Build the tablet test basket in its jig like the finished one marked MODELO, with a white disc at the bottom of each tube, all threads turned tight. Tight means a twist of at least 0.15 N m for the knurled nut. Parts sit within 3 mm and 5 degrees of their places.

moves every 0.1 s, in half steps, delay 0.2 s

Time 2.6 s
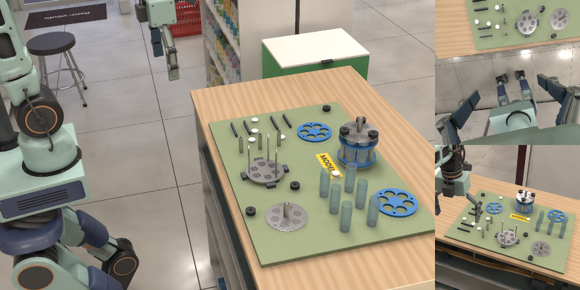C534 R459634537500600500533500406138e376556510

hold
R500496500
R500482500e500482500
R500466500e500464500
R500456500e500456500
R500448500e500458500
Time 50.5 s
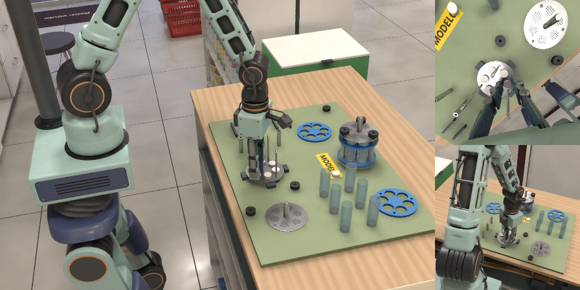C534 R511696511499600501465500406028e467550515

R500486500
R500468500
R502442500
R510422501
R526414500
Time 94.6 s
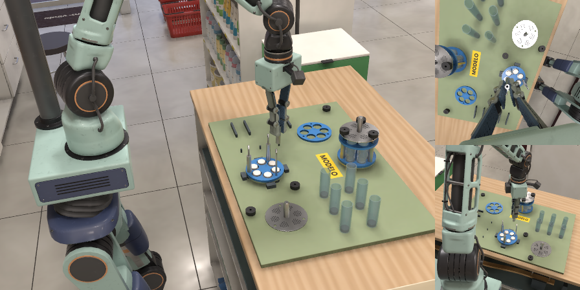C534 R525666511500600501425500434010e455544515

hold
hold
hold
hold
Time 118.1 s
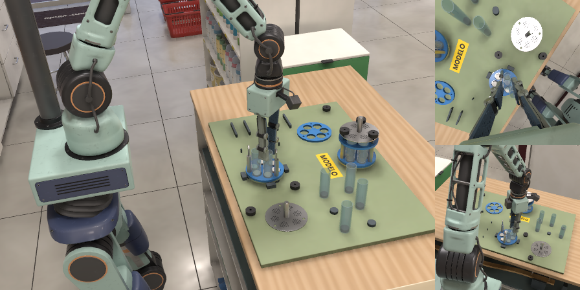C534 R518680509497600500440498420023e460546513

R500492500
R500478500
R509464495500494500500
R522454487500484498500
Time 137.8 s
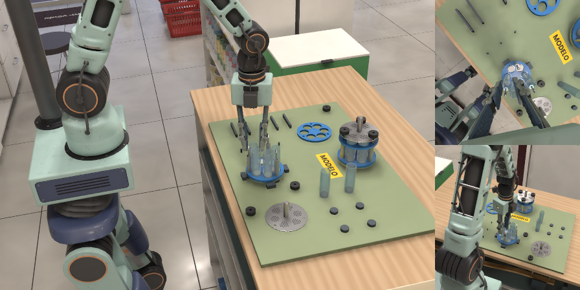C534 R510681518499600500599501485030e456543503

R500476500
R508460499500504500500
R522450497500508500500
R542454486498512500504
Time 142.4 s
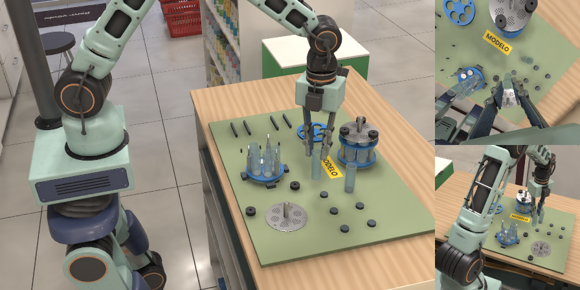C534 R547673495500600499587500451024e473554497

R437454557
R434456560500502502500
R434464560
R434474562500502502500
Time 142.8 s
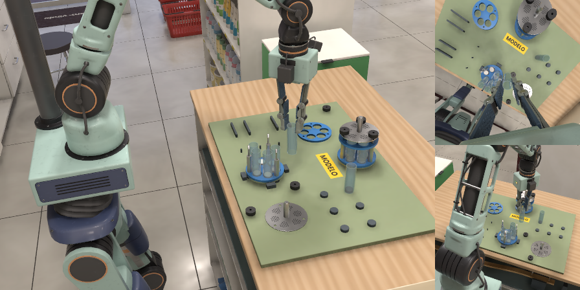C534 R531660509500600500587500450024e459544501

R443494553
R455512541
R475522524
R489522510
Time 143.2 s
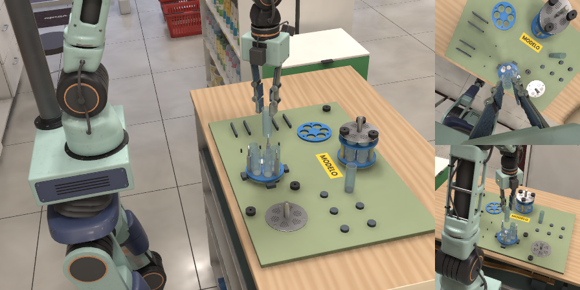C534 R518656521500600499586500449024e446539503

R498514502
R500506500
R500502500
hold
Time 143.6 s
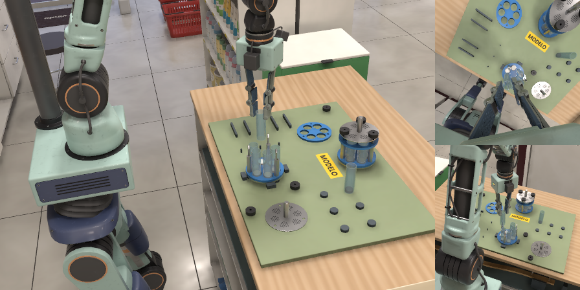C534 R516660523499600500586501449024e446539504

hold
R500514500
R500528500502502502500
R502544500
R502548498
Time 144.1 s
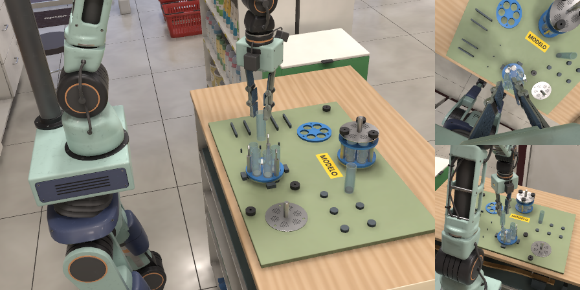C534 R515661523499600500586501449024e447539504

R500544500
R500532500
R500518500
hold
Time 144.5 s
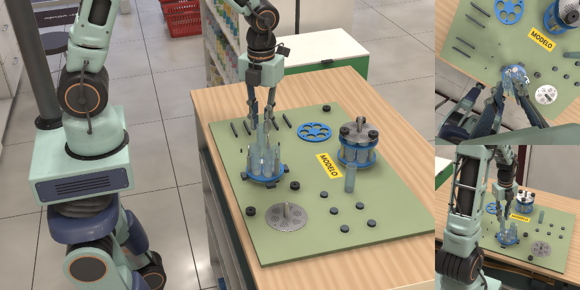C534 R516671523498600501586502449024e454542505

hold
hold
R500500500
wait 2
R500502500
R500506500500498502500
R500510500
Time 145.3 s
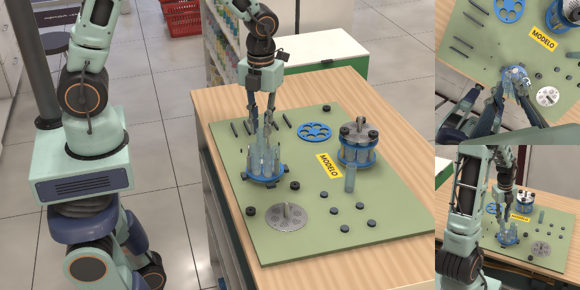C534 R516673523498600501586502449024e455543505

R502512500
R500510500
R500510500
R498510500
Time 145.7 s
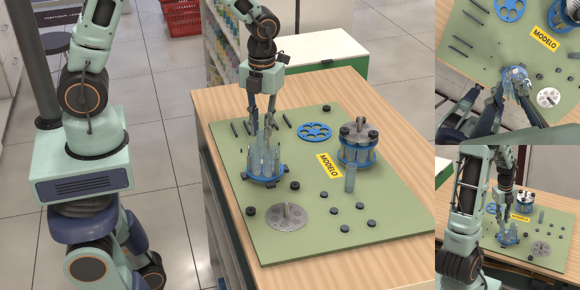C534 R516674523497600501586503449024e457543506

R500510500
R500510500
R500510500
R500510500
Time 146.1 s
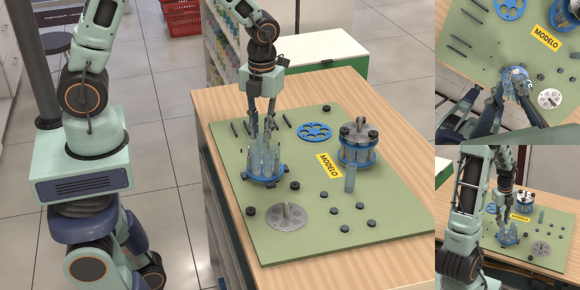C534 R516677523497600501586503449024e458544506

R500508500
R500508500498500500500
R500508500
R500506500
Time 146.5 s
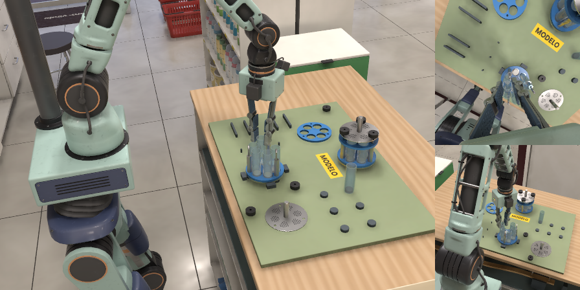C534 R516679523497600501586503449024e459545506

hold
hold
R500500500500500500510
R500500500500500500508
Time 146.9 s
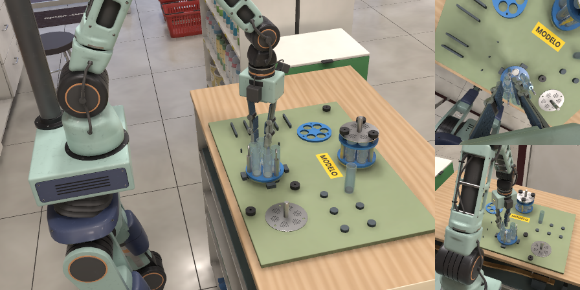C534 R516680523497600500586502449024e460545507

hold
hold
R500496500
R500484500
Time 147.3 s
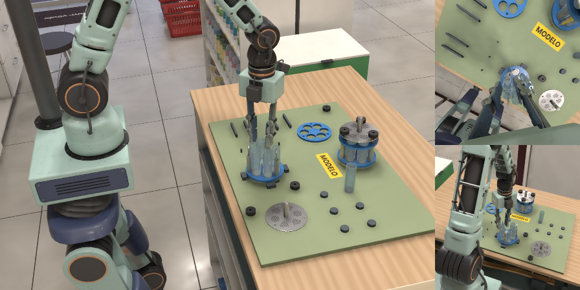C534 R516680523497600500586502449032e460545507

R502472500500502500500
R511466494500512500500
R524466486500522500503
R539474476500530500500
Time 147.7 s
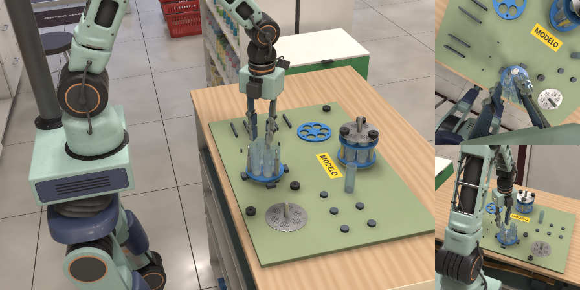C534 R516677523497600500586502449032e458544506

R554482470500536500500
R560490465498538500500
R560496465498536498500
R560498467500536498500
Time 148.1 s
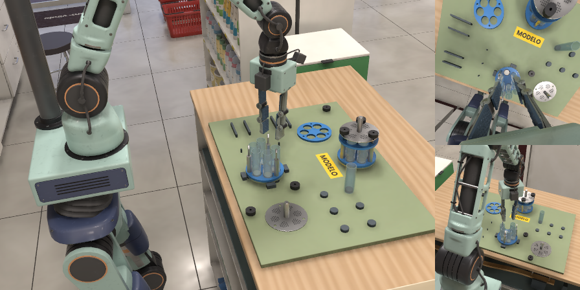C534 R524671518498600501573502432035e459545505

R560500465500538498503
R562504465500538498500
R560506467500536498504
R560506465498536498500
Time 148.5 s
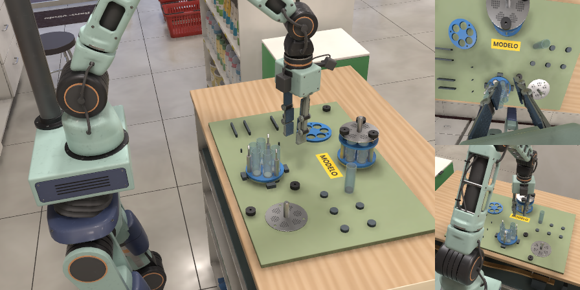C534 R537670511498600500551501414035e467549505

R560506465498536498500
R562510467500538498500
R560512465500538498500
R558512468500536498500
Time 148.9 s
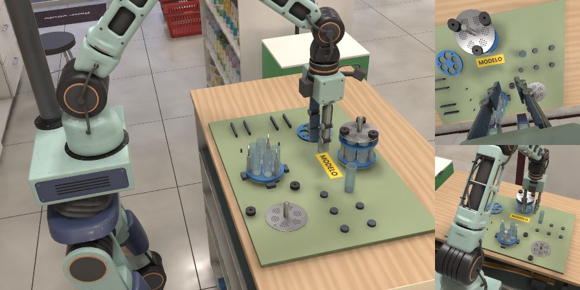C534 R551672503498600500525500403039e476556505

R552512470500532498503
R541516476500522498500
R530516484500512498500
R515510492500506498500
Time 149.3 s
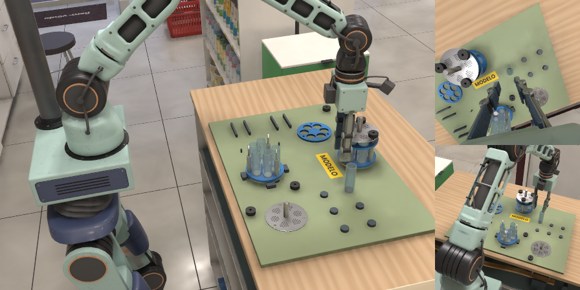C534 R563674496499600500498500400041e486565503

hold
hold
hold
hold
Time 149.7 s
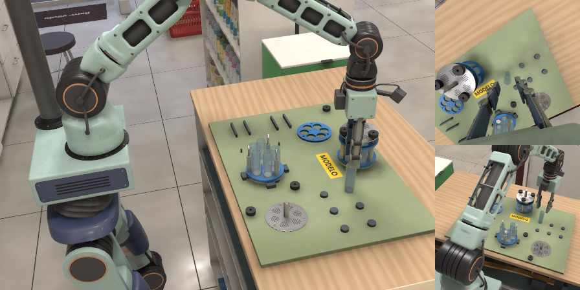C534 R567677494499600500492500400042e489569503

R500506502500504500500
R500512500500510500500
R500522500500514500500
R502526500500514500500
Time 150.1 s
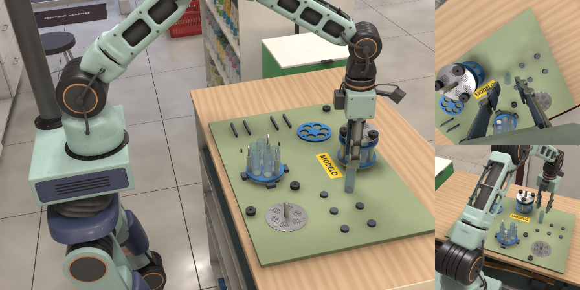C534 R567677494500600500489500401042e489569503

R502524500500508500500
R500520500
R498512500
hold
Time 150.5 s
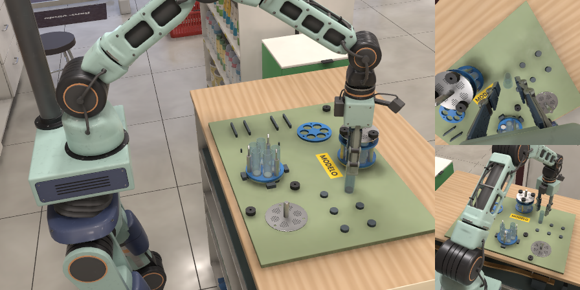C534 R567683494500600500482500402042e490571503

hold
R502498500500500500475
hold
R500500498
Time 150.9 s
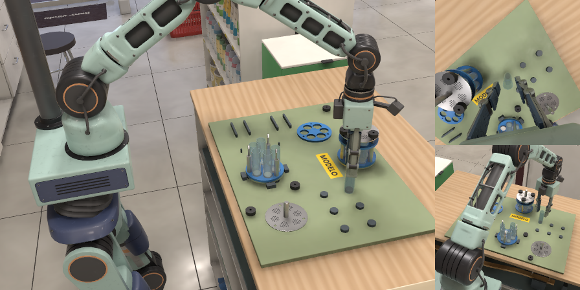C534 R567684494500600500482500402042e491571503

hold
hold
hold
hold
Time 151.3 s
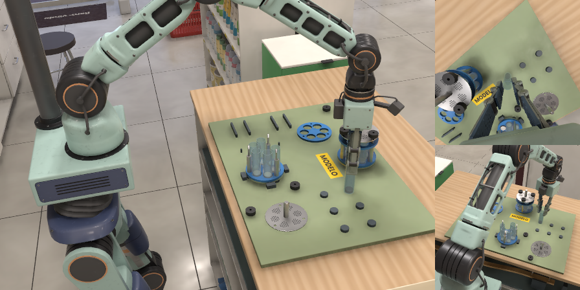C534 R567683494500600500482500402024e491571503

R500500500500500500490
hold
hold
hold
hold
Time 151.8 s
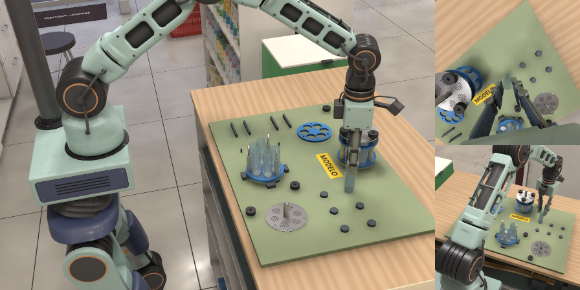C534 R567683494500600500482500402024e491571503

R500486500
R496470503500502500500
R481452511500512500500
R463444521500524502500e461454526
R443440536500530500500e444442534
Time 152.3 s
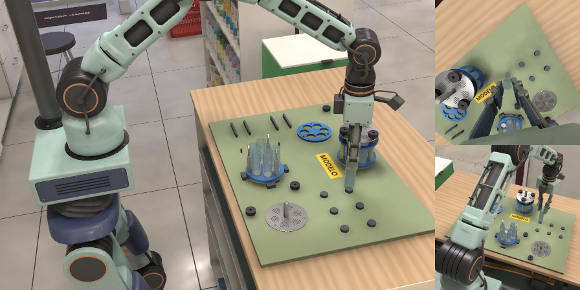C534 R567680494500600500481500402024e490570503

R426444547498534502500
R416450550500536502500
R412458551500536502500
R411464553500536502500
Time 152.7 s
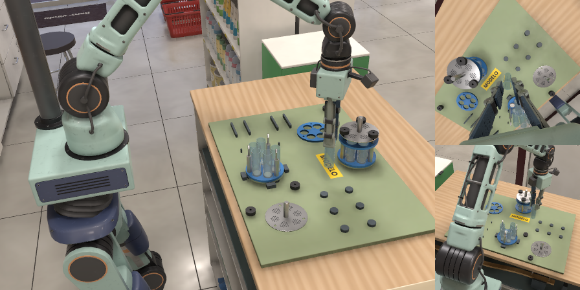C534 R553667503500600500458500409024e477558510

R411470553501534504500
R414478550501532504500
R422488547500530502500
R442500534500522502500
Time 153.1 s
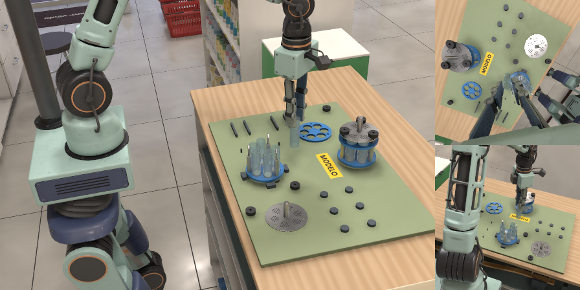C534 R533659514500600500435500424024e459546514

R467510521500512502500
R487510510
R496506503
hold
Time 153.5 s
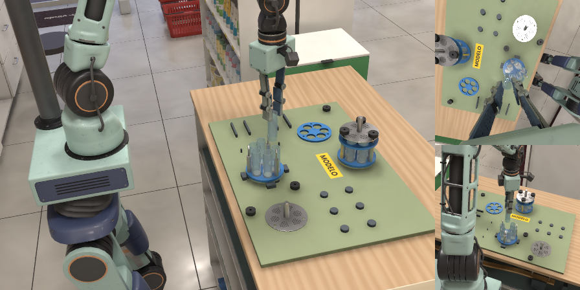C534 R523659520500600500425500434024e450541514

hold
hold
R500510500500500498500
R498524500501500496500
R498542500
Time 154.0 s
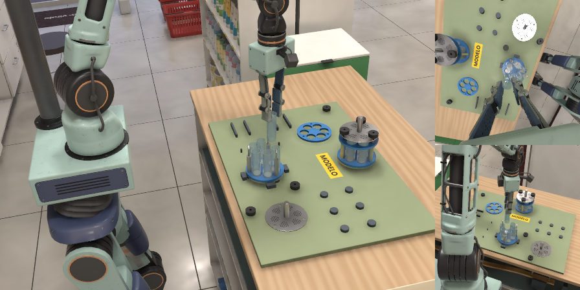C534 R522660520499600500425500434024e450541514

R500552498
R502548500
R500534500
R498518500
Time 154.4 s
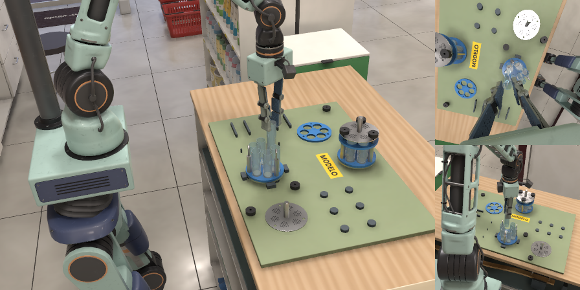C534 R522667520501600501425501434024e453543515

R500506500
R500502500
hold
hold
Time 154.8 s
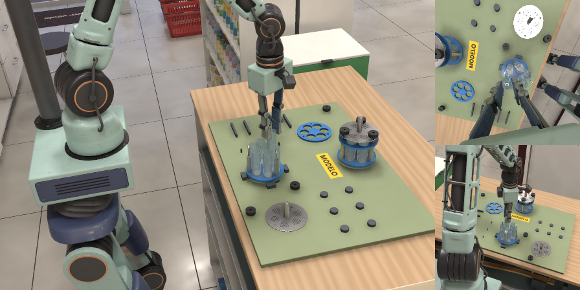C534 R522673520501600501425501434024e456544517

hold
R502502500
R502506500
R502508502
R500510502
R500510500
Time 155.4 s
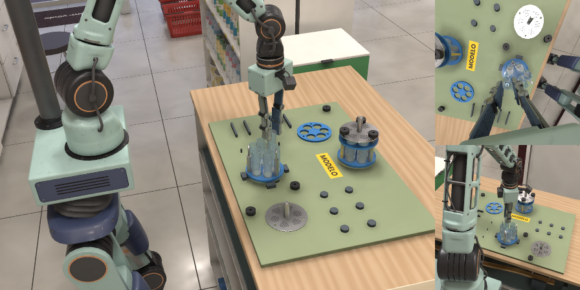C534 R522674520501600501425501434024e456545517

R500510498
R500510500
R500510500
R500510500
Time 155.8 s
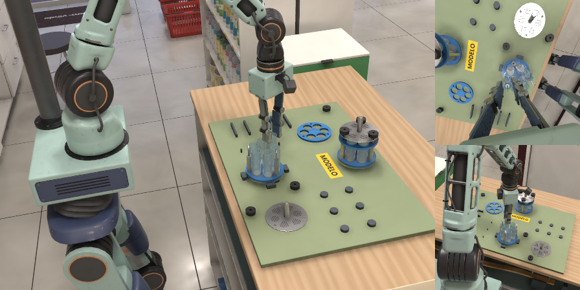C534 R522676520501600501425501434024e458546517

R500510500
R500510500
R500508498
R500508498
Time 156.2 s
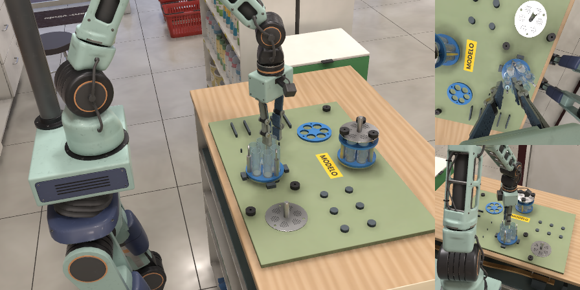C534 R522678521501600501425501434024e459546518

R500508500
R500506502
hold
hold
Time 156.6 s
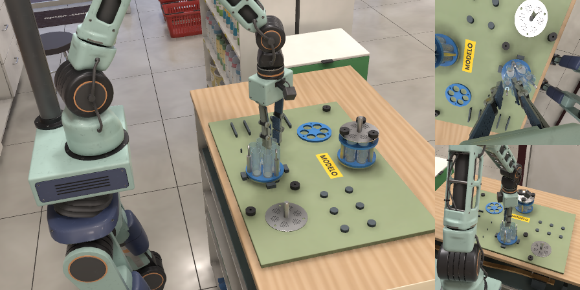C534 R522680520501600501425501434024e460547518

hold
R500500500500500500510
R500500500500500500508
hold
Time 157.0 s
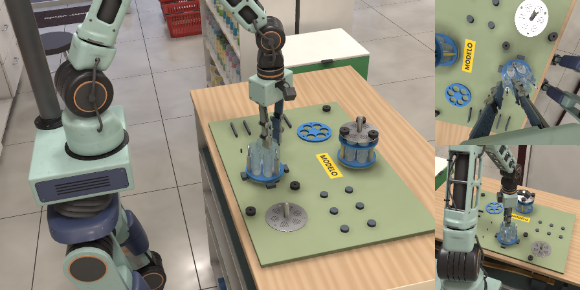C534 R522680521501600501425501434024e460547518

hold
R500492498
R500478498
R505466505
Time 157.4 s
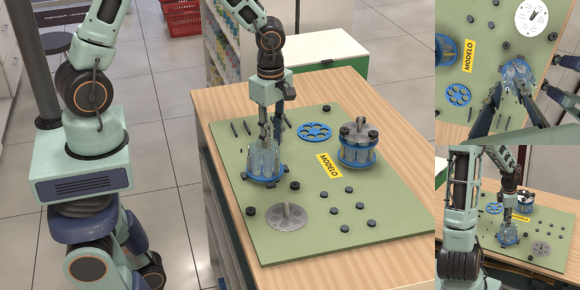C534 R522680520501600501425501434032e460547518

R512460516
R527470533
R544490552
R556508567500496500517
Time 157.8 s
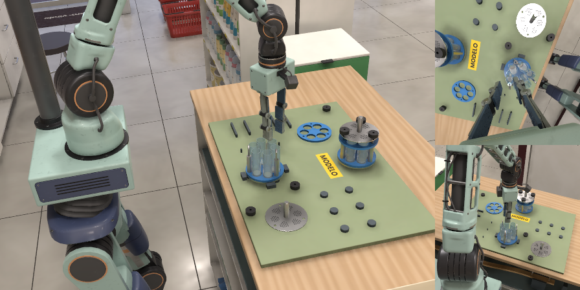C534 R524673523501600501425502434032e457545517

R561522572500488500500
R560530570500480500536
R558536567500474500500
R558540567500474500535
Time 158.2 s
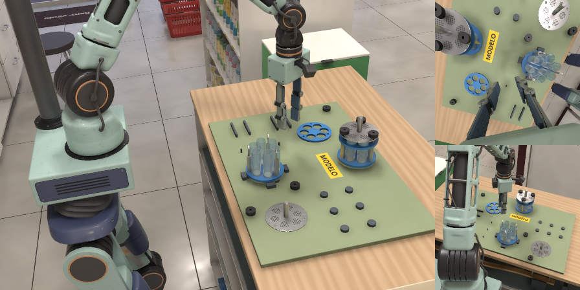C534 R536675537500600501429501429049e465552524

R558544567500474498500
R555546563500474498531
R551546557502476500500
R541540547502480500513
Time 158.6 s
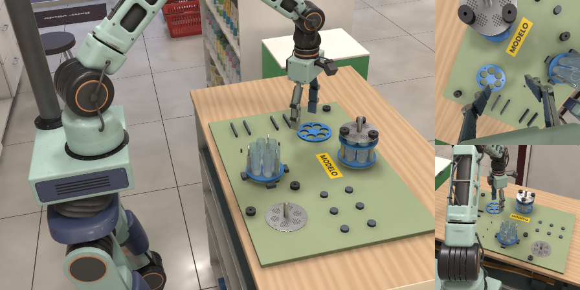C534 R549684552500600500445499417095e477564532

R527532531502488498500
R514520516
R507508505
hold
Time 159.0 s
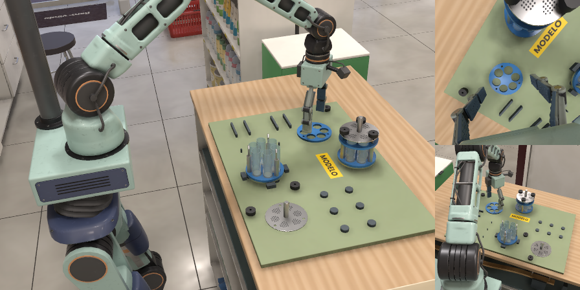C534 R556692560499600500455499411113e485577536

R500500500
hold
hold
R500510500
R500522500
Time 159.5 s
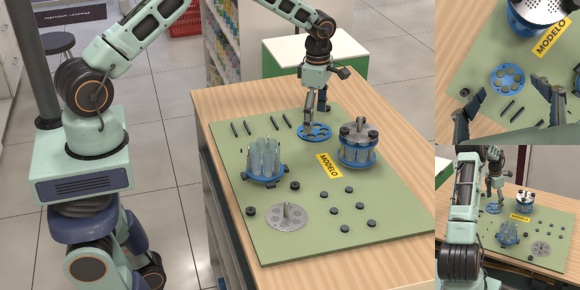C534 R557693561500600501455500411113e485578537

R500530500
R500530500
R500526500498500500500
R500518500
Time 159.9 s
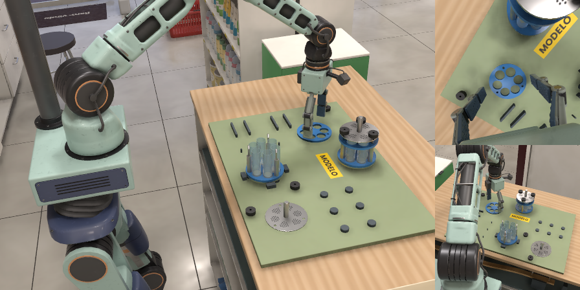C534 R557698561500600500455500411113e486580537

R500508500
R500502500
hold
R500500500500500500493
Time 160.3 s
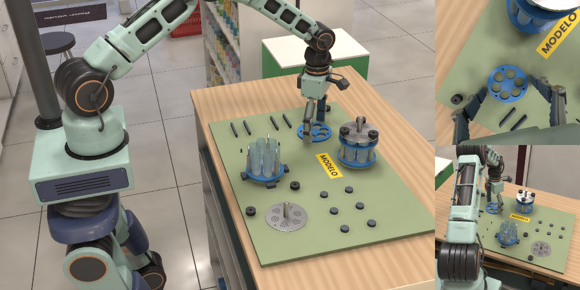C534 R557701561500600500455499411113e487582538

R500500500
hold
hold
R500500500500500500483
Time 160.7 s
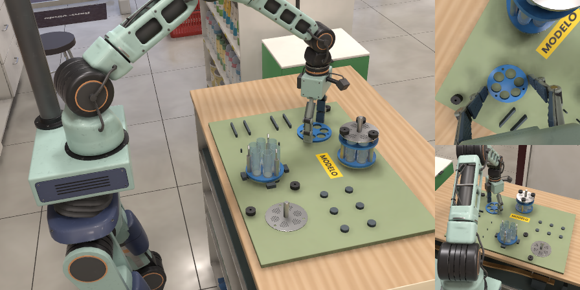C534 R557701561500600500455500411106e487582538

hold
hold
hold
hold
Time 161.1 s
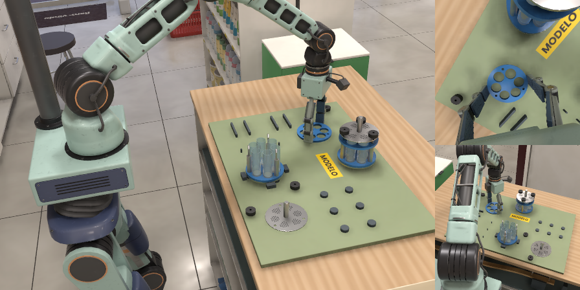C534 R557701561500600500455499411099e487582538

hold
R500494500
R498486500
R493468493500504500500
R485450482500508500500
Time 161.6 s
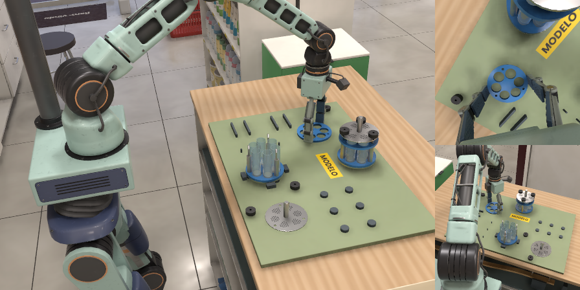C534 R557701561500600500455500411098e487582538

R473438463500512500500
R458438447500514502500
R451442438500514502500
R448448433500516502500
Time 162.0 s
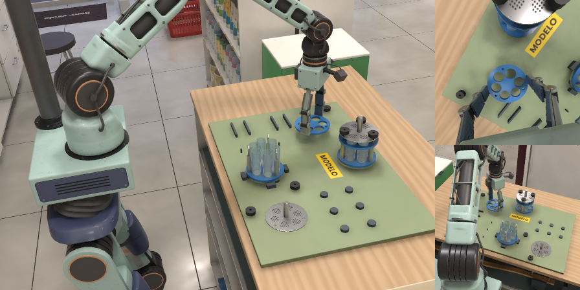C534 R554691557500600500450500413098e482573535

R444456429498516502500
R444460429498514502500
R443464425498516502500
R441468426498516502500
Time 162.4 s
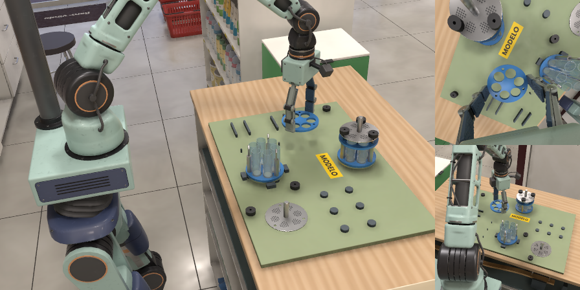C534 R544681544500600501442501419098e472558528

R441474426498514502500
R441478424498514502500
R446490429500514502500
R453502438500512502500
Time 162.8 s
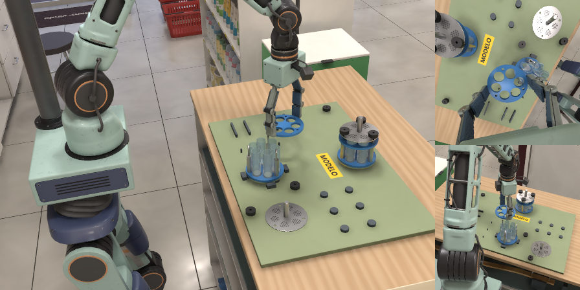C534 R529672526500600500432500427098e461548519

R468512458498508502500
R485516480498504500500
R495514493
hold
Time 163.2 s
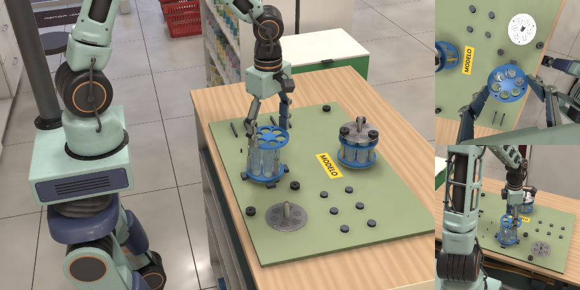C534 R519672513500600501426500433098e454543513

R500502500
hold
hold
hold
R499500504
